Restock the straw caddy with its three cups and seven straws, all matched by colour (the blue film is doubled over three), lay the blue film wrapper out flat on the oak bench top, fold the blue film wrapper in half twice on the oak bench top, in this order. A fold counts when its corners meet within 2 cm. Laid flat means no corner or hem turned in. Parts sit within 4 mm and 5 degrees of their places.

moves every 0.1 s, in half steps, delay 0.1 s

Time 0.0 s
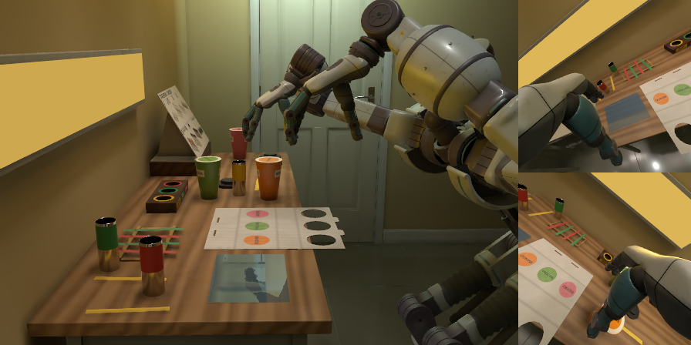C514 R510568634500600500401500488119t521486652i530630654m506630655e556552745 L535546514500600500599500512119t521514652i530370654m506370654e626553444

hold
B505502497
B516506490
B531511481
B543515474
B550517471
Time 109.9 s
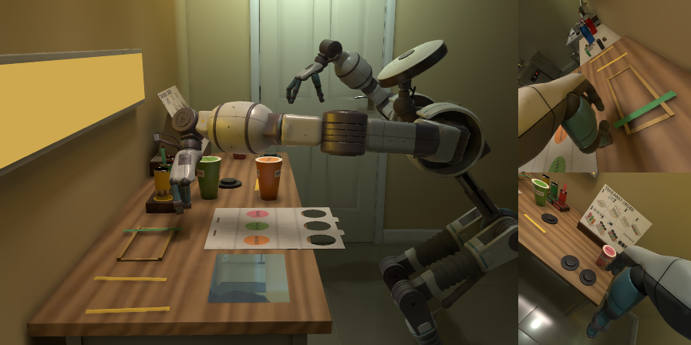C514 R554561821500600500402500482119t521486652i530630654m506630655e661576864 L447611578500600500495500600011t524464633i526419635m509446592e554555566

hold
hold
L496514502500498500500
L491530506
L487550509
L487560506500498500500
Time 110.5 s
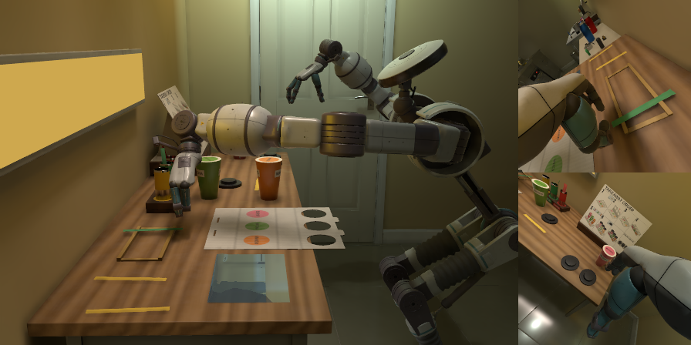C514 R554561821500600500402500482119t521486652i530630654m506630655e661576864 L446615579500600500495500600011t524464633i526419635m509446592e552559568

L493552503e490516508
L499532502500500500500e496510502
L502510501e497504501
L500504500
hold
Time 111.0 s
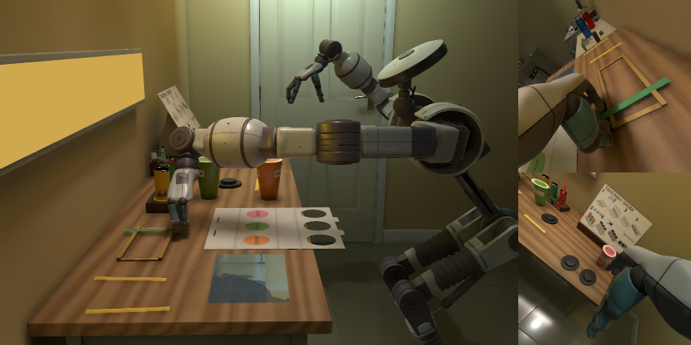C514 R554561821500600500402500482119t521486652i530630654m506630655e661576864 L445625579500600500494500600011t524464633i526419635m509446592e551562569

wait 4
L500498500
hold
hold
hold
Lt500496500i500503500
Lt500495500i500505500
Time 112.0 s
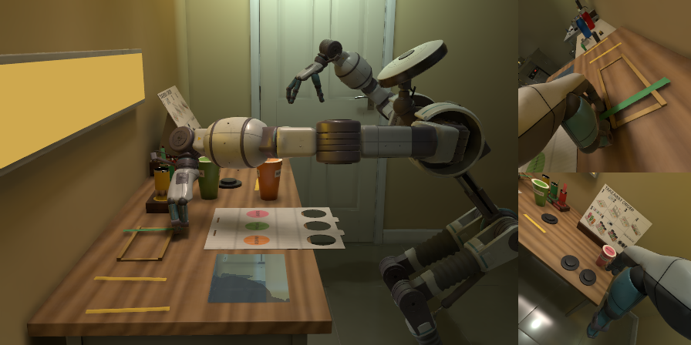C514 R554561821500600500402500482119t521486652i530630654m506630655e661576864 L444625579500600500494500600011t524464633i526419635m509446592e551561569

hold
Lt500497500i500505500
Li500505500
Lt500498500
Lt500497500i500505500
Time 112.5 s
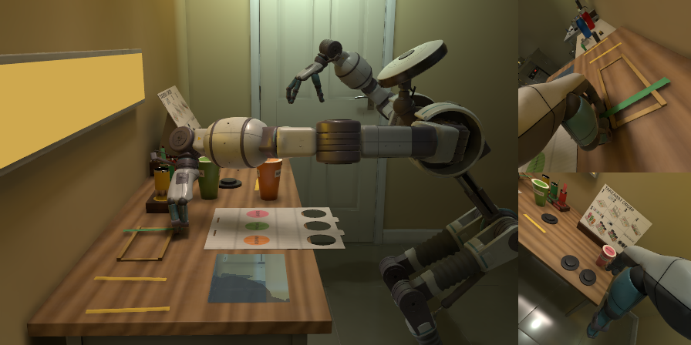C514 R554561821500600500402500482119t521486652i530630654m506630655e661576864 L444625579500600500494500600002t524459633i527427635m509446592e551561569

Lt500496500i500505500
Lt500496500i500505500
Lt500500499i500501500
Lt501499498i501502498m500500499
Lt501497498i501503498m500501496
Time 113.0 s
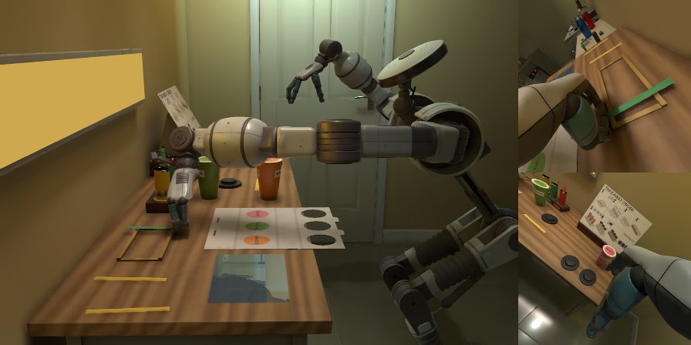C514 R554561821500600500402500482119t521486652i530630654m506630655e661576864 L444624579500600500494500600000t524457633i527431636m509446592e551561569

hold
Li500503499m500500496
Lm500500496
Lt500496499m500500496
hold
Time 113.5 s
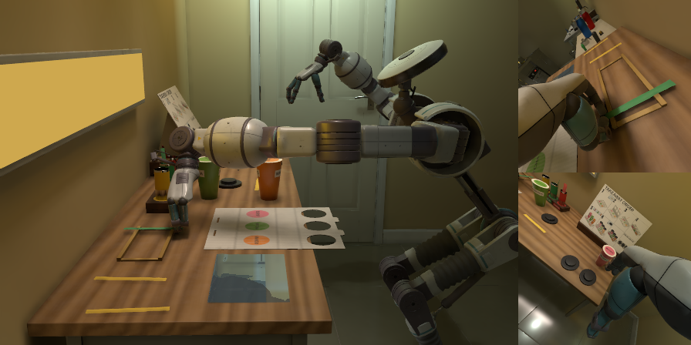C514 R554561821500600500402500482119t521486652i530630654m506630655e661576864 L444625579500600500494500600000t524457633i527431635m509446586e551561569

L500492500m500500496
L499476502
L499446506498508496500
L496414514495518492500i501504498m500498498e500456512
L492392524493530489500e500440519
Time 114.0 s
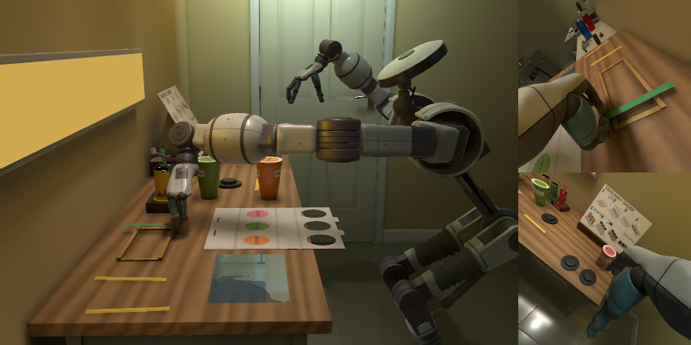C514 R553561821500600500402500482119t521486652i530630654m506630655e661576864 L444617580502600499498501600000t524456633i527431636m509446582e551556570

L490388531491542485500e499442521
L487390536490548482500e500446523
L486396538490550482500e500442526
L487394536490550482500
L486392538490550482500
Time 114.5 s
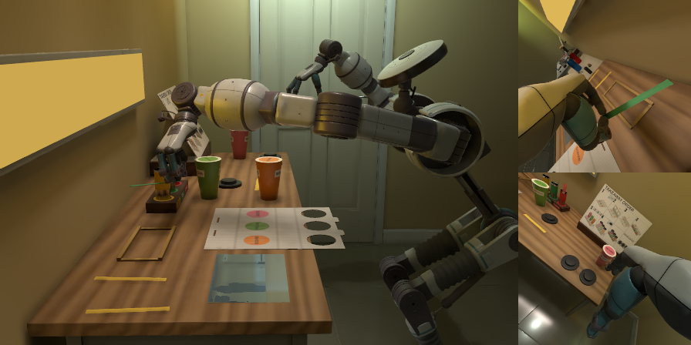C514 R554561821500600500402500482119t521486652i530630654m506630655e661576864 L442587588514598487539507592000t524456634i528431635m509445580e551541576

L488394538490550482500e501450529
L490396539487550483500e505446529
L489400540488550485500e507450526
L488408542487552487500e511456521
L489420540486552491500e512462510
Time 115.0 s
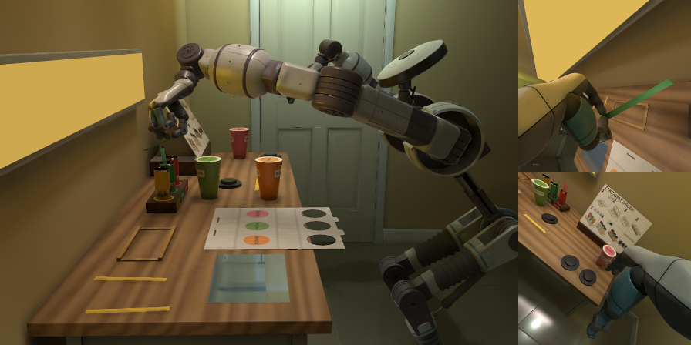C514 R554561821500600500402500482119t521486652i530630654m506630655e661576864 L439559598519593468577506563000t524456634i528431635m509445580e552527584

L492434540483550497500e518476495
L493450541483550504500e516500475
L494468543483552508500e512528458
L494482539483550513500e512546446
L494494536482548517500e512554444
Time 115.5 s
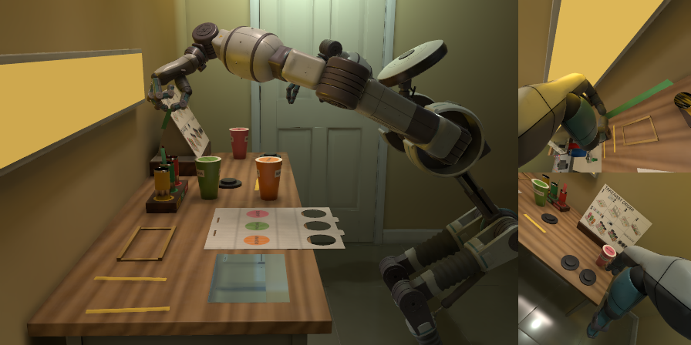C514 R554561821500600500402500482119t521486652i530630654m506630655e661576864 L436544609497586448597514518000t524456634i528431635m509445580e555529578

L494500536484546521500
L495506537483546523500
L498506537483548523500
L497508536484548521500
L494508532484548521500e531530451
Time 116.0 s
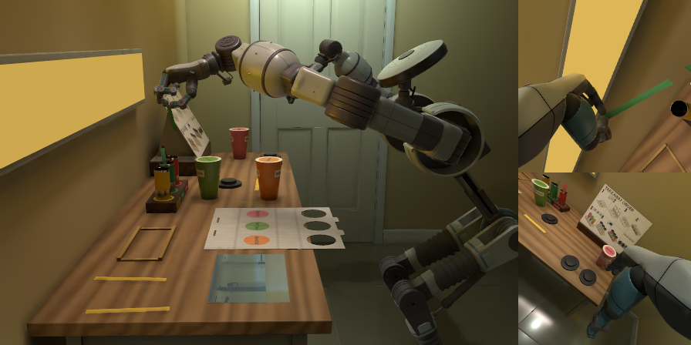C514 R554561821500600500402500482119t521486652i530630654m506630655e661576864 L433542619457572445590532472000t524456634i528431635m509445580e561539563

L494510532484548521500e533532452
L494508532484548521500e530534455
L494510532484548521500e527534460
L494508532485548524500e528532463
L493510531485548524500
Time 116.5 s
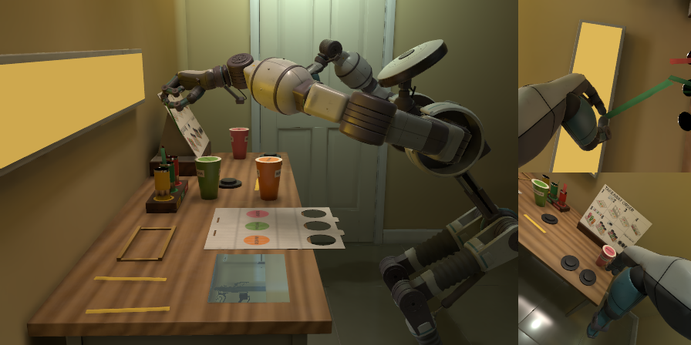C514 R554561821500600500402500482119t521486652i530630654m506630655e661576864 L430543629424552461562540432000t524456634i528431635m509445580e569547553

L491508530484550521500
L489508529483550520500e520498484
L490508527486546519500e520466494
L491506522487540518500
L492504521488536516500
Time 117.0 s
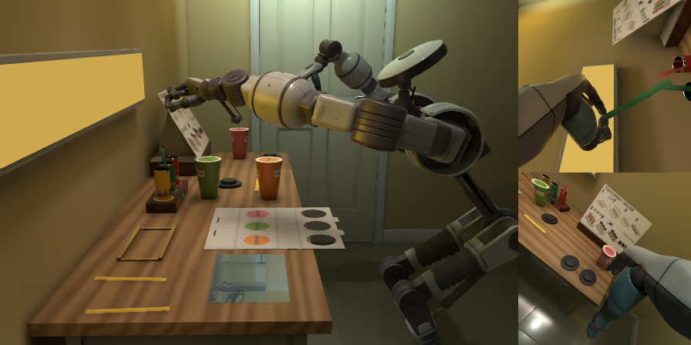C514 R554561821500600500402500482119t521486652i530630654m506630655e661576864 L427543639405531492519535408000t524456634i528431635m509445580e573543550

L488502519489538517500e507402538
L486500522486544519500e492420547
L487504525483548520500e474462545
L486510529481548519500e457504539
L484508530481546519500e445526539
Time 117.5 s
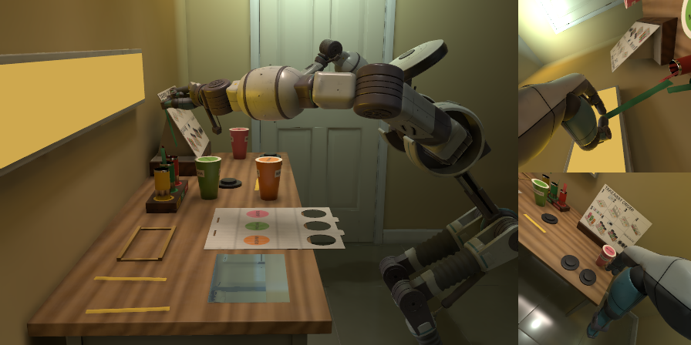C514 R554561821500600500402500482119t521486652i530630654m506630655e661576864 L425543647405514527476522405000t524456634i528431635m509445580e569529560

L483506532483548520500e435538547
L483514527486548519500e429552552
L483526523490546520500
L487534513495538516500
L491532506501526510500
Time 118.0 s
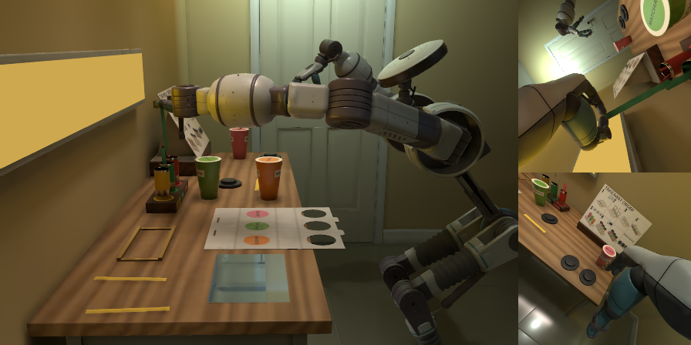C514 R554561821500600500402500482119t521486652i530630654m506630655e661576864 L422546656423503564436501423000t524456634i528431635m509445580e552541574

L497518501504514505500
L500508500
hold
hold
hold
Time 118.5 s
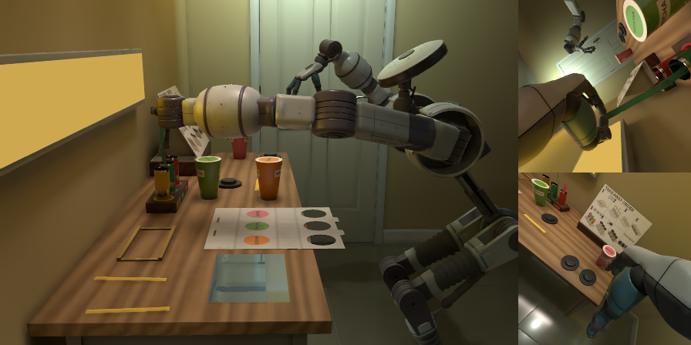C514 R554561821500600500402500482119t521486652i530630654m506630655e661576864 L422550656430500571429500430000t524456634i528431635m509445580e549545577

hold
hold
L498500499
hold
L499500502
hold
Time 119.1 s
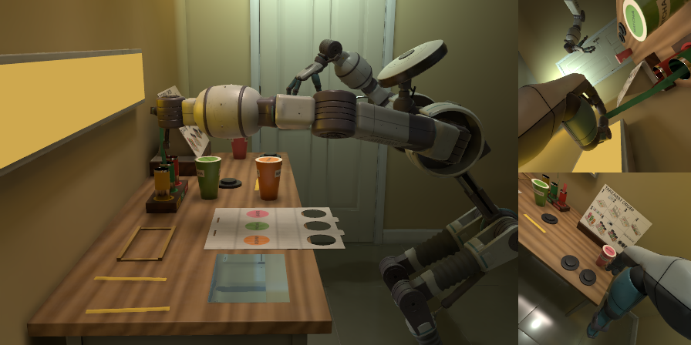C514 R554561821500600500402500482119t521486652i530630654m506630655e661576864 L421550656429500571429500429000t524456634i528431635m509445580e549545577

hold
L500504500497500493500
L499508502494500487500
L497518505495500482500
L497530505493500481500
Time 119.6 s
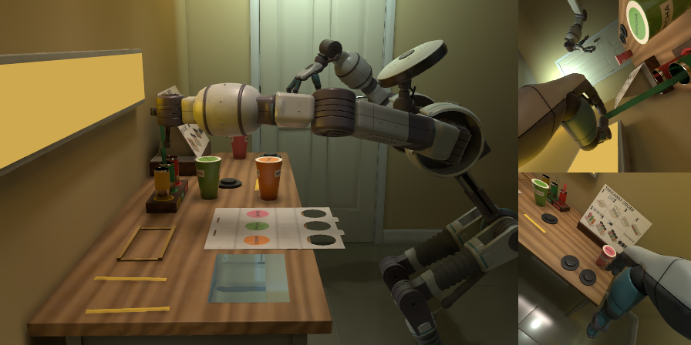C514 R554561821500600500402500482119t521486652i530630654m506630655e661576864 L421552657430508571429504429000t524456634i528431635m509445580e548544579

L497546501494498487500
L500554500
L501570498501500498500e495526492
L499578497
L499586502
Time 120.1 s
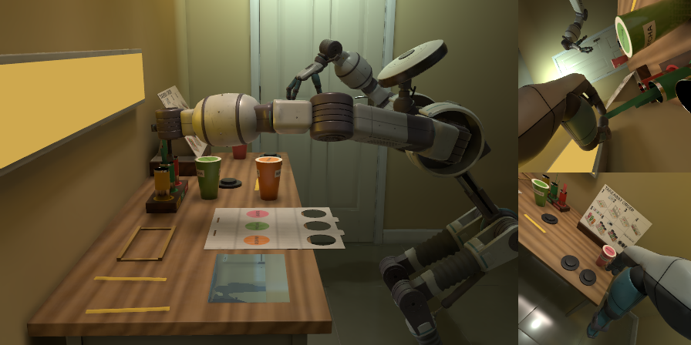C514 R554561821500600500402500482119t521486652i530630654m506630655e661576864 L421568657430513570430507429000t524456634i528431635m509445580e547549578

L499582502
L500562500
L501540498
L502518501
hold
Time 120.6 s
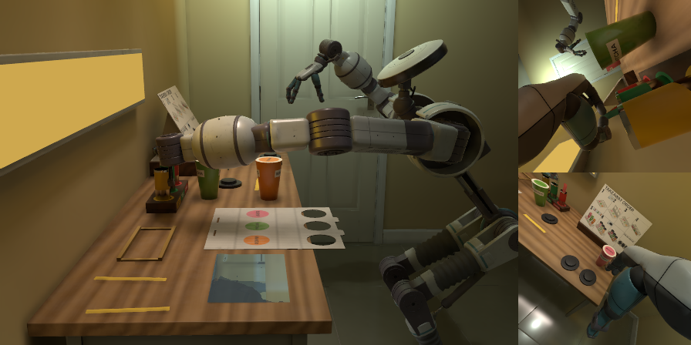C514 R554561821500600500402500482119t521486652i530630654m506630655e661576864 L421583657430513570430507429000t524456634i528431635m509445580e546557577

L500500500
hold
hold
hold
Lt501497498i500502498m500500501
Lt500501499i499497499m500501506
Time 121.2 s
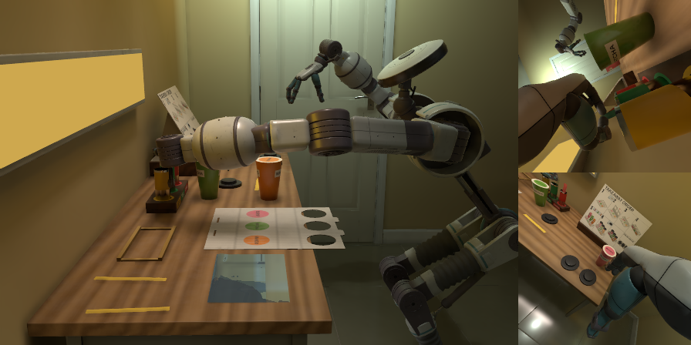C514 R554561821500600500402500482119t521486652i530630654m506630655e661576864 L421583657430513570430507429000t524456634i527431635m509445581e546557577

Lt500507501i498490500m500500507
Lt500509501i498489500m500500508
Lt500507500m499500507
hold
Li500499500m500500503
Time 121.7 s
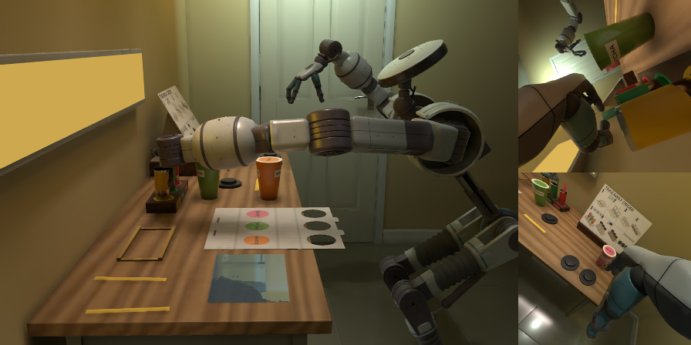C514 R554561821500600500402500482119t521486652i530630654m506630655e661576864 L421583657430513570430507429011t524464633i526420635m508445592e546557577

hold
Lm500500501
Le500520493
Le501540487
L500504500e501544487
Le502542489
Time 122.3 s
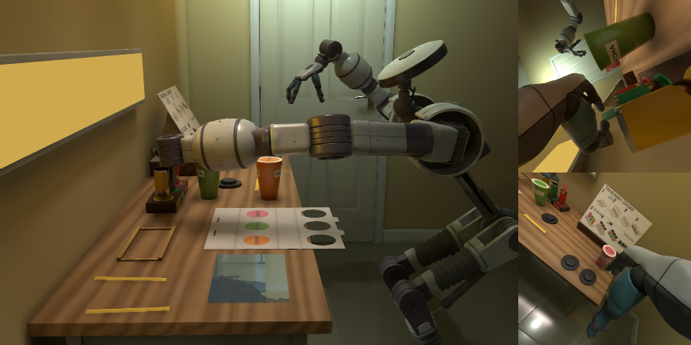C514 R554561821500600500402500482119t521486652i530630654m506630655e661576864 L421583657430514570430507429012t524465633i526420635m508445593e547563575

Le500544493
Le501542494
Le499546497
L500502500e498548499
Le496548502
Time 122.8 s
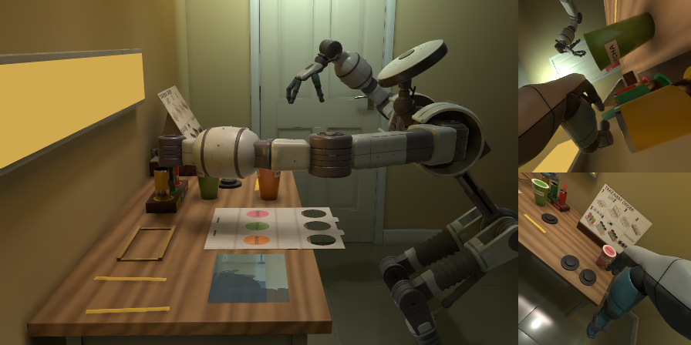C514 R554561821500600500402500482119t521486652i530630654m506630655e661575864 L421583657430513570430506429012t524465633i526420635m508445593e547575574

Le498546503
L499500502e499544506
Le496544510
Le494546513
L501500503e497542512
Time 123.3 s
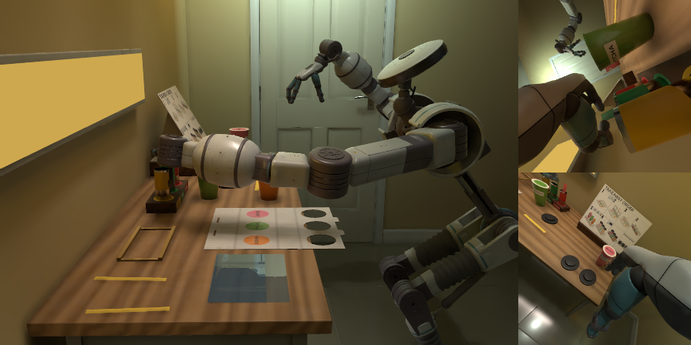C514 R554561821500600500402500482119t521486652i530630654m506630655e661576864 L421583657430513570430506429012t524465633i526420635m508445593e546587576

Le495542516
L500500500500500500500e493542519
Le493542522
L501502503e492542524
Le492540528
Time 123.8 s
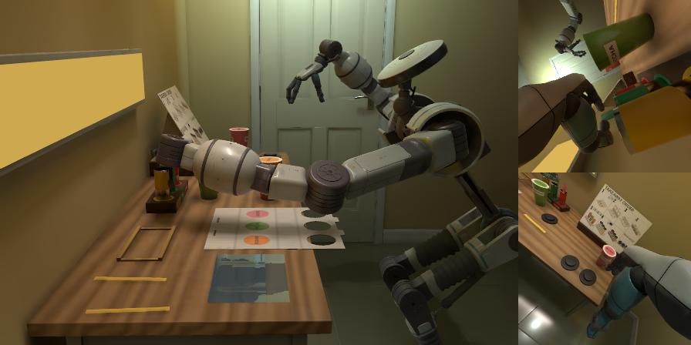C514 R554561821500600500402500482119t521486652i530630654m506630655e661576864 L421583657430513570430506429012t524465633i526420635m508445593e545598581

L501500503e491540530
Le490548539
Le492546540
L499500502500500500500e490534539
L501500503e490532543
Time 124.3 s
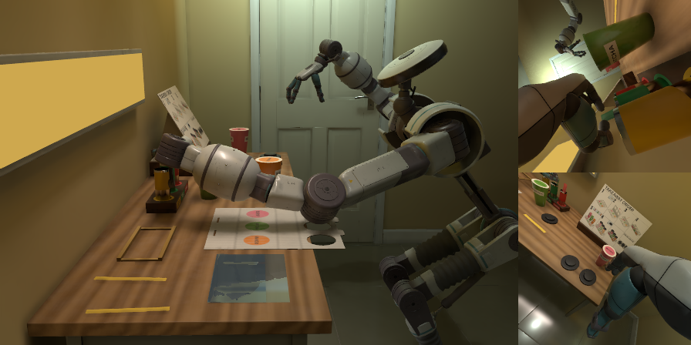C514 R554561821500600500402500482119t521486652i530630654m506630655e661576864 L421583657430513570430506429012t524465633i526420635m508445593e543608590

Le488530545
L498504499
hold
hold
hold
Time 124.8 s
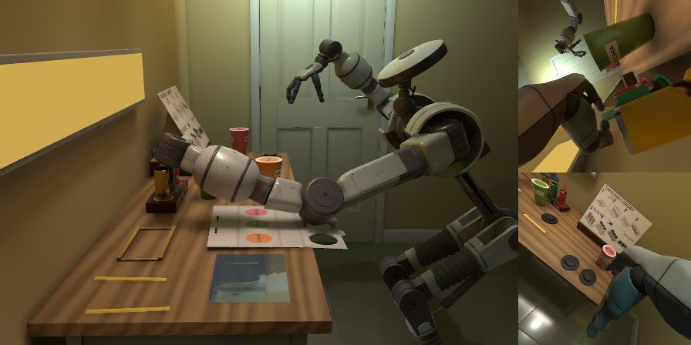C514 R554561821500600500402500482119t521486652i530630654m506630655e661576864 L421583657430513570430506429012t524465633i526420635m508445593e543609591

hold
hold
B501502501
B502504500
B503505500
B502505500
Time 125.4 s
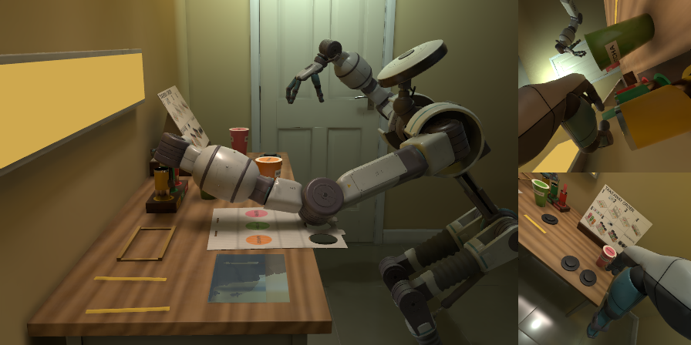C514 R553561820500600500402500482119t521486652i530630654m506630655e661576863 L421582655430513570430506429012t524465633i526420635m508445593e542609590

hold
hold
hold
hold
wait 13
L498500499e508468465
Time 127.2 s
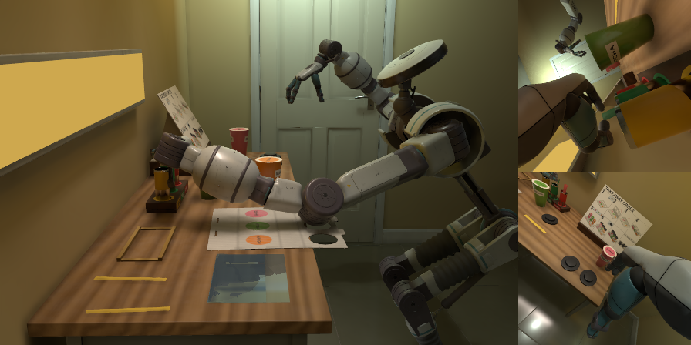C514 R553561820500600500402500482119t521486652i530630654m506630655e661576863 L421582655430513570430506429012t524465633i526420635m508445593e542609590

Le510452450
Le510454457
Le509462470
Le508460472
Le506458475
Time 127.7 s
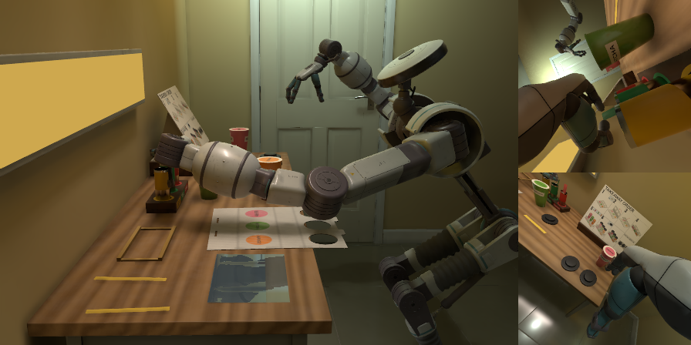C514 R553561820500600500402500482119t521486652i530630654m506630655e661576863 L421582656430513570430506429012t524465633i526420635m508445593e544597579

L499502497e507458478
Le504458482
Le506458483
L501498498e505458484
L499498497e506454487
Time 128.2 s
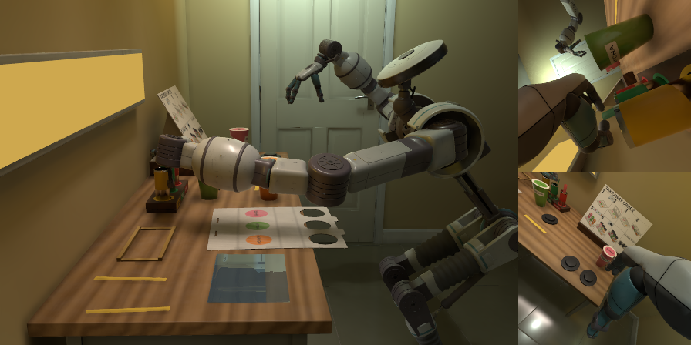C514 R553561820500600500402500482119t521486652i530630654m506630655e660576863 L421583656430513570430506429012t524465633i526420635m508445593e546586574

Le503456492
Le503458495
L500500500e503458495
Le502456497
L499500497499500502500e504458498
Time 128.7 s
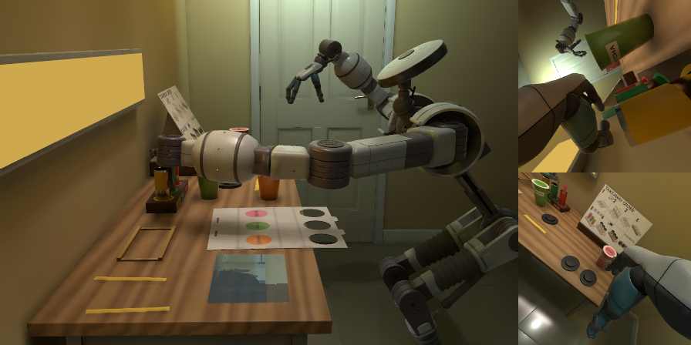C514 R553561820500600500402500482119t521486652i530630654m506630655e660576863 L421583656430514570430507429012t524465633i526420635m508445593e546575573

Le502456501
L500498500e502456504
Le500456507
Le501454510
L500500500e500454512
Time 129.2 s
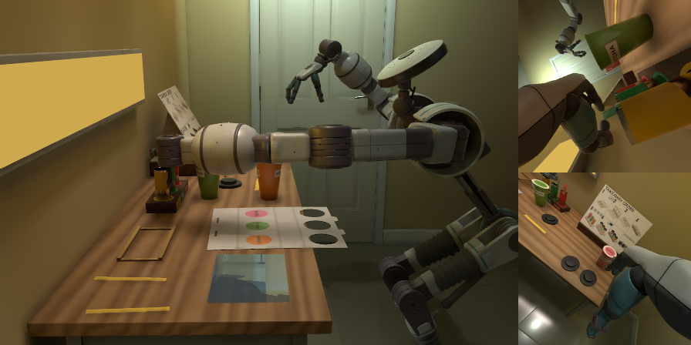C514 R553561820500600500402500482119t521486652i530630654m506630655e661575863 L421583655430513570430506429012t524465633i526420635m508445593e546563574

Le499456513
hold
L498498499
hold
hold
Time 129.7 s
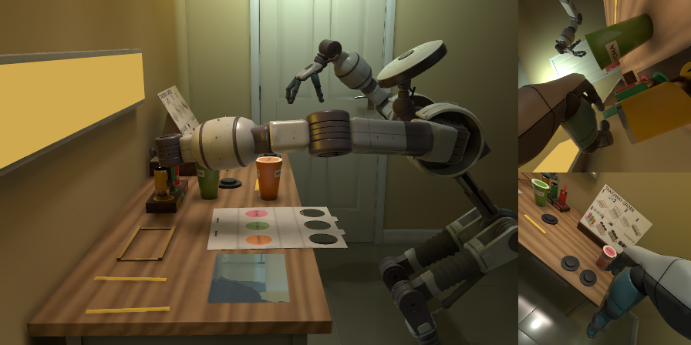C514 R553561820500600500402500482119t521486652i530630654m506630655e660576863 L420582655430513570430506429012t524465633i526420635m508445593e546557576

hold
hold
L502500501
L505492496
L509482489
L518464483e519472481
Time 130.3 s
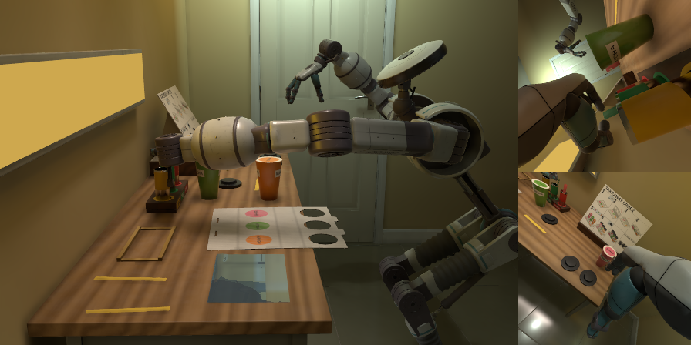C514 R553561820500600500402500482119t521486652i530630654m506630655e660576863 L421581655430513570430506429012t524465633i526420635m508445593e547556574

L523448479
L519434481
L513440487
L505452496
L500470500
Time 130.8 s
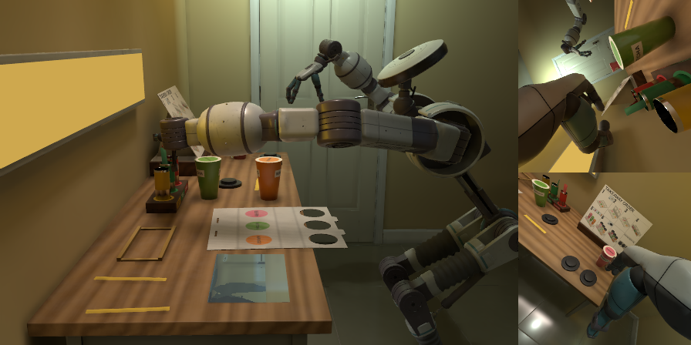C514 R553561820500600500402500482119t521486652i530630654m506630655e661576863 L426567650430513570430506429012t524465633i526420635m508445593e552549570

L499486502
hold
hold
hold
L500500500500498500500
B500501500
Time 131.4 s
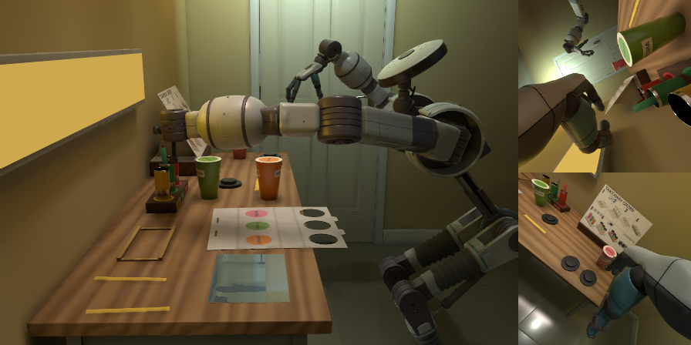C514 R553561820500600500402500482119t521486652i530630654m506630655e661576863 L425564651430513570430506429012t524465633i526420635m508445593e552548570

B500505500
B500510500
B500515500
B499520500
B499524500
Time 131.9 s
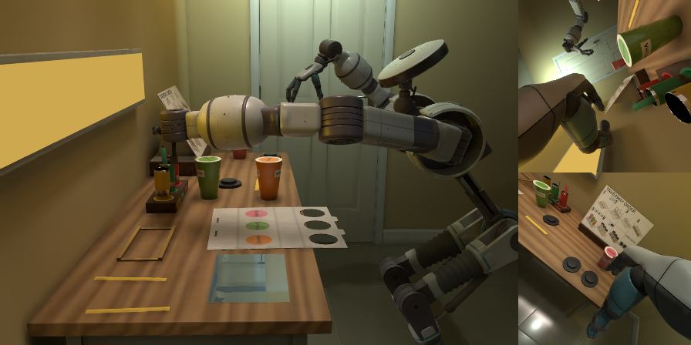C514 R553561815500600500402500482119t521486652i530630654m506630655e661576857 L425564646430514570430506428012t524465633i526420635m508445593e552548564

B500527499
B500531499
L498502499 B499534499
B499535500
B499536500
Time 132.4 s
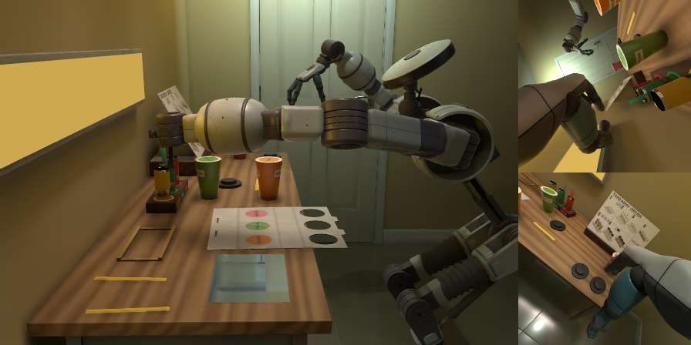C514 R554561799500600500402500483119t521486652i530630654m506630655e662576840 L426564630430514570430506429012t524465633i526420635m508445593e552548547

B499537500
B500537499
B500536499
B499534499
B499531500
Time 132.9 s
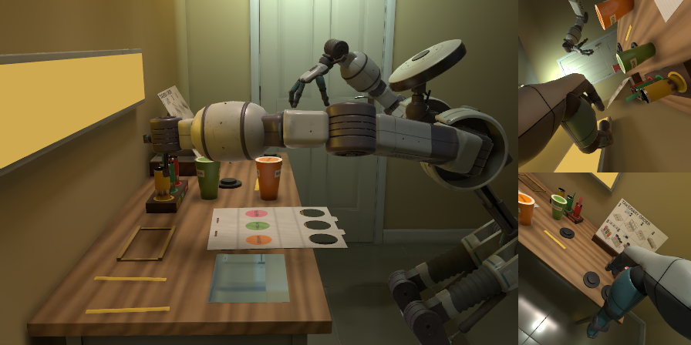C514 R554561779500600500401500483119t521486652i530630654m506630655e662576820 L426564611430513570430506429012t524465633i526420635m508445593e552548528

B500528500
B500524500
B499520499
B499516500
B500511500
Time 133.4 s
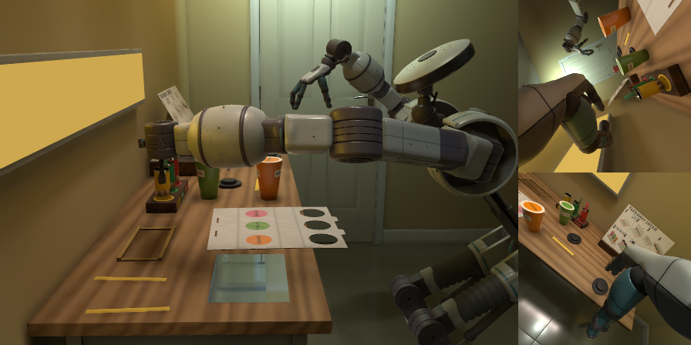C514 R555561766500600500401500483119t521486652i530630654m506630655e663576808 L426565597430513570430506429012t524465633i526420635m508445593e552548516

B500506500
hold
hold
hold
hold
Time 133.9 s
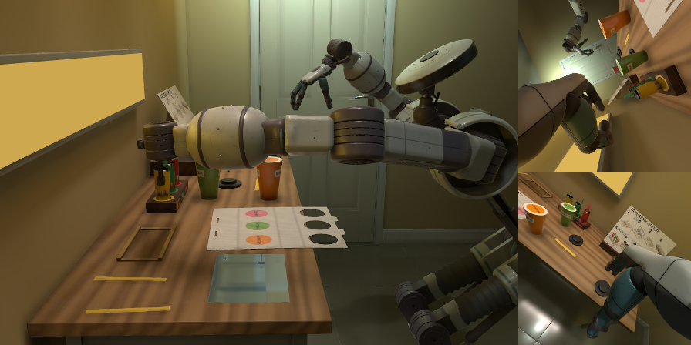C514 R555561764500600500401500483119t521486652i530630654m506630655e663576806 L426564596430514570430506429012t524465633i526420635m508445593e552548514

hold
L503500492502494497500
L505500484506484494500
L513498468512472489500
L518498457515462483500
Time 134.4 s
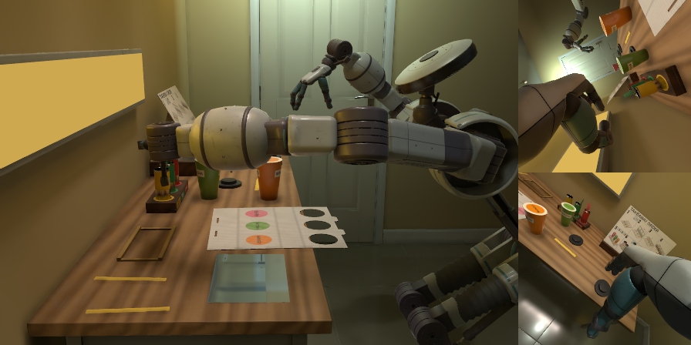C514 R555561764500600500401500483119t521486652i530630654m506630655e663576806 L427565593425514565436510424012t524465633i526420635m508445593e558548507

L520496449516456482500
L519498448517454480500
L517498450517452480500e570504438
L517498450517452480500e561504448
L517496450517454480500
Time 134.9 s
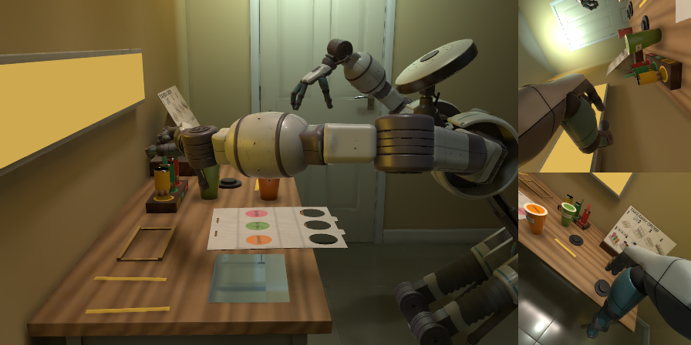C514 R555561764500600500401500483119t521486652i530630654m506630655e663576806 L430564578408522531476531408012t524465633i526420635m508445593e576548489

L516496451517454480500
L515498450517452480500
L514498452517452480500
L513498449516452482500
L513496449516452482500
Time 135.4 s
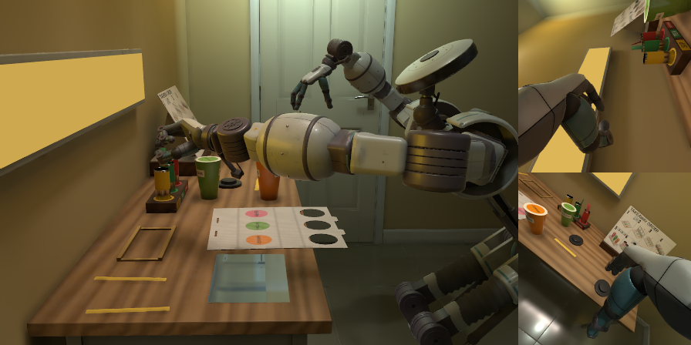C514 R555561764500600500401500483119t521486652i530630654m506630655e663576806 L434564564408538495524546414012t524465633i526420635m508445593e585558481

L513494449516452482500
L510492450516452482500
L509494449517452480500
L508494450517452480500
L508494450516452482500e480478516
